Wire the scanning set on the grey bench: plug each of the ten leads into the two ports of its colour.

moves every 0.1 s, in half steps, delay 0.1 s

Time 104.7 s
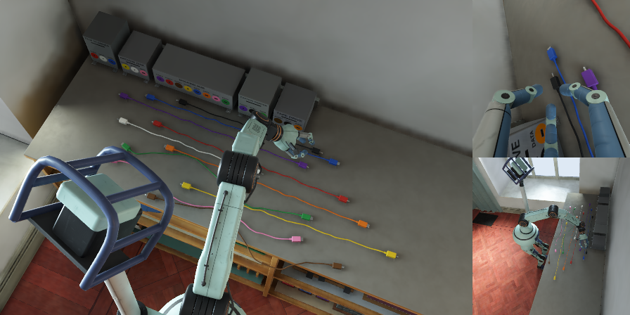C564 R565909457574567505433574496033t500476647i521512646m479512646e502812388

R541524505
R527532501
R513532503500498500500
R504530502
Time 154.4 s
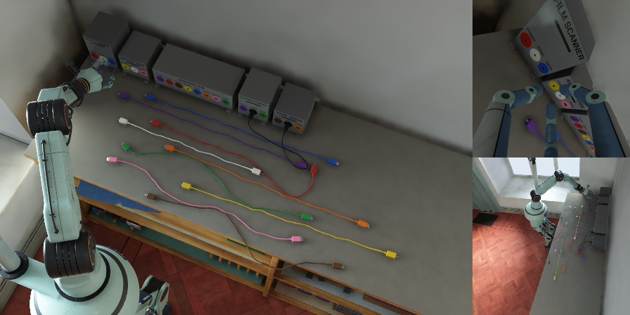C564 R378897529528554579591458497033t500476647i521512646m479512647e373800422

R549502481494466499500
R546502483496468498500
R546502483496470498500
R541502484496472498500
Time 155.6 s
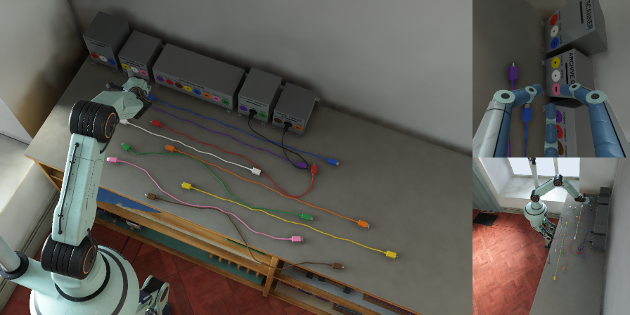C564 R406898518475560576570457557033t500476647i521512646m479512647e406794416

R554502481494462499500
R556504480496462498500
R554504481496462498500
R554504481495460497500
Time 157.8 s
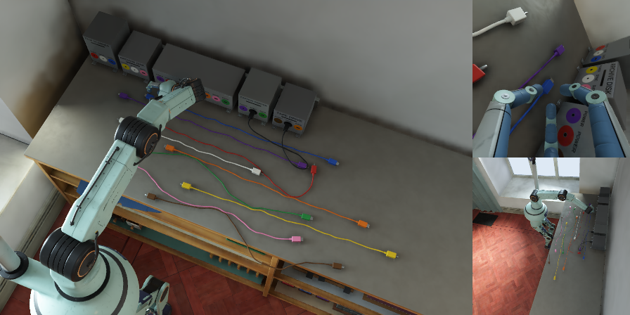C564 R421912513434566536512462592033t500476647i521512646m479512647e428829423

R485526507
R493524504
R498516501
R500512500
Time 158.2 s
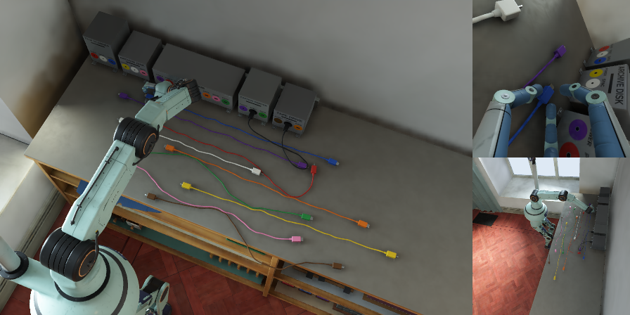C564 R417917516434565536513462592033t500476647i521512646m479512647e426833425

R500506500
hold
Rt500505500i495497500m506497499
Rt500511501i490494500m511494500
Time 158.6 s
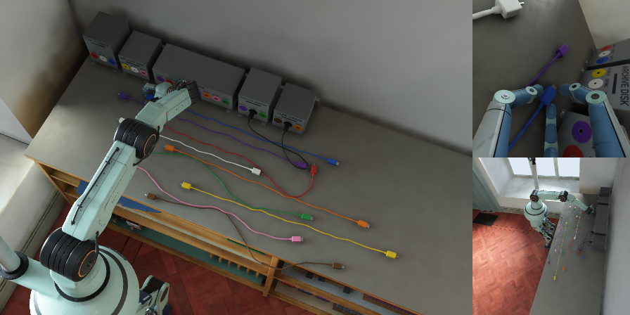C564 R417918516433565536513462592032t500477646i521512646m479512647e426834425

Rt500506501i494497500m506497500
Rt500510495i486492492m514492492
Rt500517489i478487484m524485482
Rt500519488i479487484m524483481
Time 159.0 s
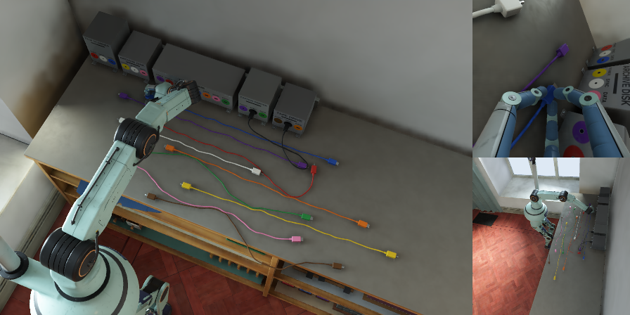C564 R417919516434565536513462592011t500484646i508505643m488510646e426834425

Rt500516491i491495494m518483486
Rt500517490m519482485
Ri494497497
Rm520481484
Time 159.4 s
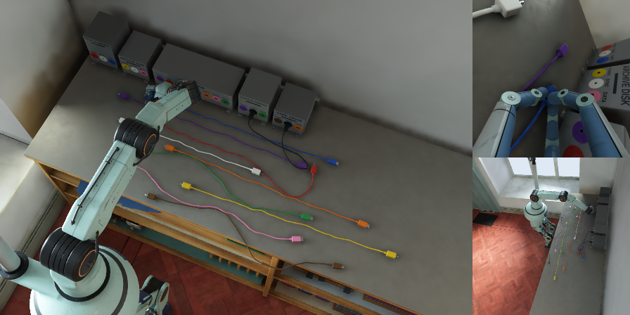C564 R417919516434565536513462592006t500485645i503501638m488510645e426834425

Rm520480483
Rt500518489i493497496m521479482
R498496494t500519488i492497496m521479481
R495488488m522478480
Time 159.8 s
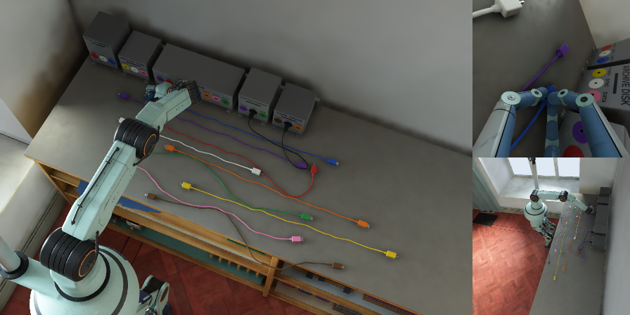C564 R417919516434565536513462592006t500485645i502501638m488510645e426834425

R493474482500506500500t500520488
R491462479501514502500t500521487i492497495m523477478
R492454484501524502500i491497495
R491454492501530502500t500522486m524476477
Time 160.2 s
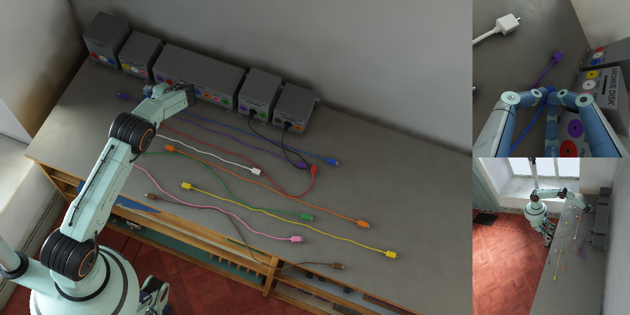C564 R416912512436565542520461590006t500485645i502501639m487509645e425823423

R481458502503534500500m525475476
R471468508502534499500t500523485i490496494m526475475
R459478513500536500500t500524485m526475474
R455486514501536502500t499524484m527474473
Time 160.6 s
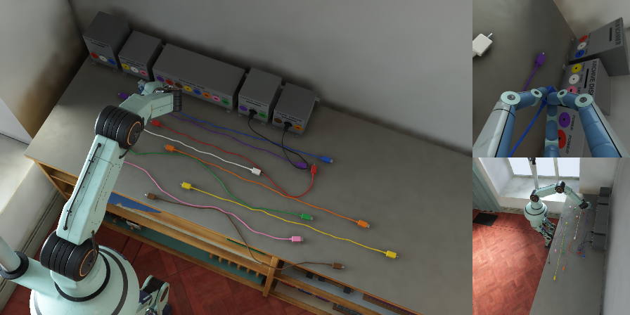C564 R411904513449564558542460582006t500485645i502501639m487509645e420806419

R453492515503536500500t499525483m527474472
R453496515503536500500i489496493m528473471
R451498516501536502500t499526482
R453498518501536502500i490497494
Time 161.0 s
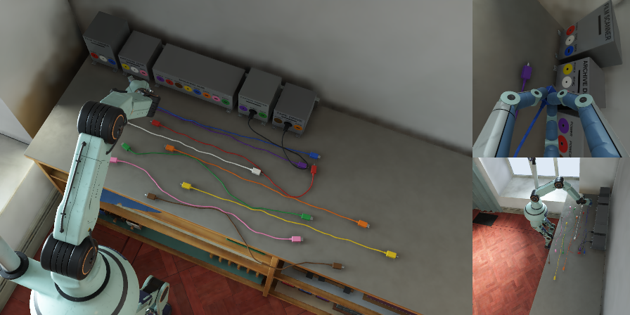C564 R402903517466563570563459567005t500485645i501501639m487509645e410798418

R457500514503534500500
R459500513503530500500
R463498515501530502500t499526482i491497495m527472471
R466498515501528502500
